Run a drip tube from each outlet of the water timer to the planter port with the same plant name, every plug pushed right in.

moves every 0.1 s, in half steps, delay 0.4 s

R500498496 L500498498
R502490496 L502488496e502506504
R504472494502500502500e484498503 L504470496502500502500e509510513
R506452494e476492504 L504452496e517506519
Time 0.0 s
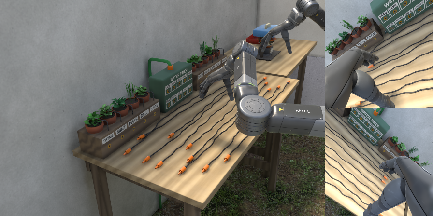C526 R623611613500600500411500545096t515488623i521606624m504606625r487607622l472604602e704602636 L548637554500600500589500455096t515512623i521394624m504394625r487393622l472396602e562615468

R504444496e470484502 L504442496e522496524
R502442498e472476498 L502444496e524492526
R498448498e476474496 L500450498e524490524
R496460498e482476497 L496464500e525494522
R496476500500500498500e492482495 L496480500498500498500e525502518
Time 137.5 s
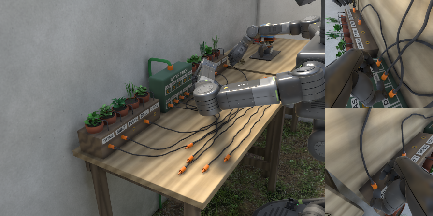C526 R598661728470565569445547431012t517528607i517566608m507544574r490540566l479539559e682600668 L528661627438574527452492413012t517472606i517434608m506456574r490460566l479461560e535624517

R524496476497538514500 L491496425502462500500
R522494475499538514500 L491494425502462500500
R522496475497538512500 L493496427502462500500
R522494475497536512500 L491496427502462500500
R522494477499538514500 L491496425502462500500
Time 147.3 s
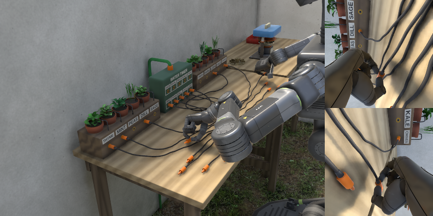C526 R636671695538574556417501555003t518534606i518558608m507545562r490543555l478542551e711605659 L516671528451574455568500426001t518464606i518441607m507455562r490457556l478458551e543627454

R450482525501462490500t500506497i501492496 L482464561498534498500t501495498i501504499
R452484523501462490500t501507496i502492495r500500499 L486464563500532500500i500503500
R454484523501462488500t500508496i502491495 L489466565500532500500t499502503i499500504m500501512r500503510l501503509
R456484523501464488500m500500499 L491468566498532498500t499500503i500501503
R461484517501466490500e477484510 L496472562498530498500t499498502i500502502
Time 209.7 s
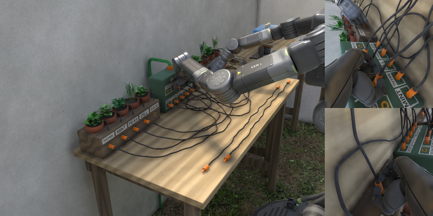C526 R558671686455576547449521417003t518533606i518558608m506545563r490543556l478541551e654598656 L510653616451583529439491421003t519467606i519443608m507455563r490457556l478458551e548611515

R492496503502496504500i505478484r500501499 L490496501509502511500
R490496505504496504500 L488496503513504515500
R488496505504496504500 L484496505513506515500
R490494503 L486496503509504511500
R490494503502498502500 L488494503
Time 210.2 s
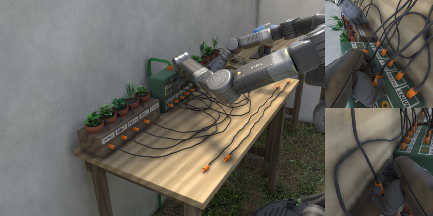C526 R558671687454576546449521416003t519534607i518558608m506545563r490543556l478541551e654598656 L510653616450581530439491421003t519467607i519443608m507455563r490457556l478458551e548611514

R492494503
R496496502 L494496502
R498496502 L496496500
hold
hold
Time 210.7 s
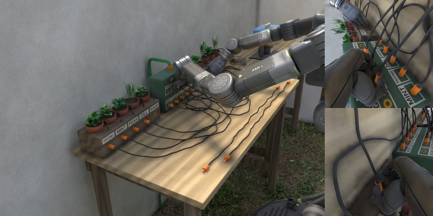C526 R556670687451574546451521415002t520534607i518558608m506545563r490543556l478541551e653599655 L508653617445575537437492423002t520466607i519443608m507455563r490457556l479458551e549613512

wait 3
Rt500519489i504483489 Lt499482489i503517489
Rt500507497i501493497 Lt499493497i501507497
Rt500499500i500501500 Lt500501500i500499500
Rt500498500 Lt500502500
Rt500498500i500502500 Lt500502500i500498500
Rt500497500i500502500 Lt500503500i500498500
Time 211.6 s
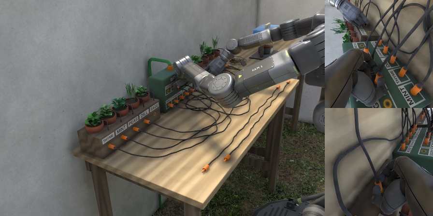C526 R556670687451574546451521415002t520534607i518558608m506545563r490543556l478541551e653599655 L508653617445575537437492423002t520466607i519443608m507455563r490457556l479458551e549613512

Rt499496500i499506500m500500502r500499501l500499501 Lt500504500i500496500
Rt498498500i499505500m500499505r500500503l501498503
Rm500500506r500499504l501498505 Lt500501500
Ri500500499m500500506r500499503 Lt500499500
R502498496t499501499m500500505r500497504 L500498496
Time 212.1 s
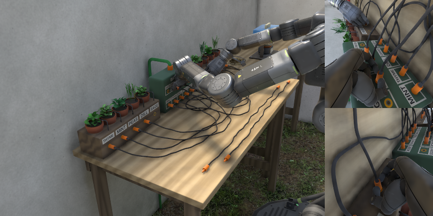C526 R556670688451574547451521415006t520531607i518560608m506545563r490543556l478541551e653599655 L507653617444574537437492423006t520469607i519440608m507455563r490457556l479458551e549613512

R507498492m500499504r500498504l500500502 L507498492
R511500489500502502500m500500502r500499505 L511500491500498500500
R513500487m500500502r500500502l500500502 L517502489t499500500i499499500m500501502r500501502l500501502
R515500487500502500500r500500502 L517502487500498500500t498500500m500501506r500501504l500501503
R513498487500502500500l500500502 L517502487500498500500l501503504
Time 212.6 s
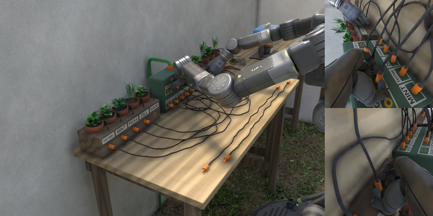C526 R556670688451574547451521415009t518530607i518564607m506544572r490540562l479539556e654599656 L507653617444574537437492423010t520471607i519437608m507455563r490457556l479458551e549613511

R513500489500504500500 L515500489500496500500t498499500m500500506r500501506l500501505
R509500493 L511500493m500500505
Lm500500504r500501505l500500503
Lr500500502
Lm500500502r500500502l501500502
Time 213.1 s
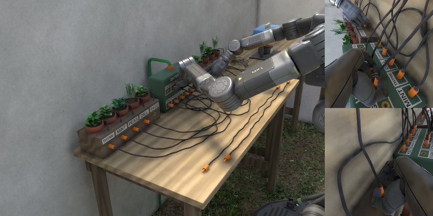C526 R559671685451574547450520416009t518530606i518564607m506544574r490540566l478539559e658599657 L511654615443574536439491422009t519471607i518436608m507457568r490458559l479460554e549615508

hold
R502496498t500505500i501495500 L500496496t500495500i501505500
R502494500 L498494494
R502492500i500495500 L496494494i500505500
Ri500495500 Li500505500
R500496498i500495500 Li500505500
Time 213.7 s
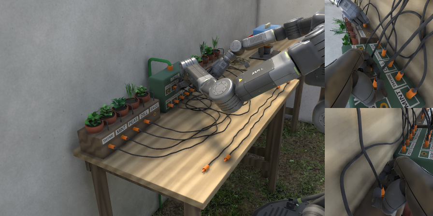C526 R560671685452574548448520417008t518530606i518564607m506544574r490540566l478539560e659598657 L512654614443574535440491421008t518470607i518436608m507457574r490460566l479461559e549616507

Rt500501500i501495500 Lt500498500i501505500
Rt500502500i500501500 L500498498t500497499i500501499
R500498500t500501500i500501500 L500500498t500501499i500501499
R498498500t500503498i500496498m500500499r500500499l501500499 L498500500t500497497i501506497m500500499r500500499l500500499
R492500501t501506496i502491496m500500497r500500497l501500497 L494500504t501493495i502510495m500500497r500500497l500500497
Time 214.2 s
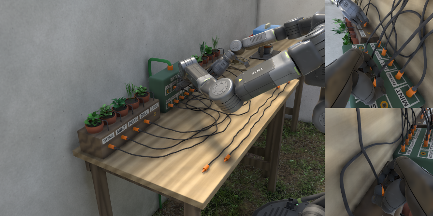C526 R560671685452574548449520417000t518535606i519557608m506544574r490540566l478539560e659598658 L511653614443574535440491421000t518465607i518444608m507457575r490460566l479461560e549616507

R490498503t501509495i502488494 L490500505t501489494i502511493
R483494507t501510495m500500497r500500497l501500497 L483498507i502511494m500500497r500500497l501500497
R479494509m500500497r500500497 L479496509m500500497r500500497
R473492508m500500497r500500497l501501498 L475492512t500490496m500500497l501499498
R471494510m500500497r500500497l500500498 L471492514m500500497r500500497l500500498
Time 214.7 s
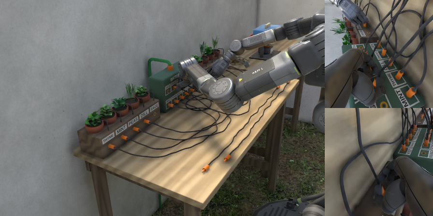C526 R560671685452574548449520417000t518536606i519555608m506544573r490540565l479539558e659599657 L511654614443574535439492421000t518465606i519446608m507457573r490460565l479461558e549616507

R471494510 L469492514
Rm500500497r500501497l500500498 Lm500500497r500500497l500500498
hold
Ri497491496m500500497l500501498 Lm500500497r499499498l500499498
Rr499501499
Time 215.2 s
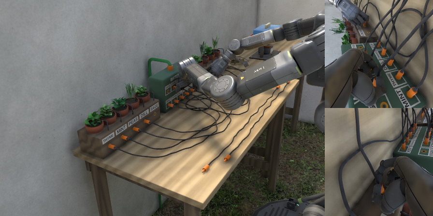C526 R558670687452574548448520417000t521536605i524553607m506544568r491540560l479539554e654600655 L510654615444575535439491421000t519464604i520447607m507457568r491460560l479460554e550615511

hold
R479496507i495492496m500501499r499501499l500501499 Lm500499499r500499499l500499499
R476498504 L480494505
R474498504 L486496503
R474498504i497491495r500502499l500501500 L492496501m500499499r500498499
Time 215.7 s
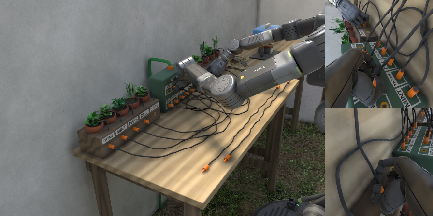C526 R558671687452574548448520417000t522536605i526553607m507544564r490541557l479540552e654600655 L510654615444575535439491421000t519463604i520447607m507457564r490459557l479459552e550615511

L494498502
L494498502
L494498502
hold
hold
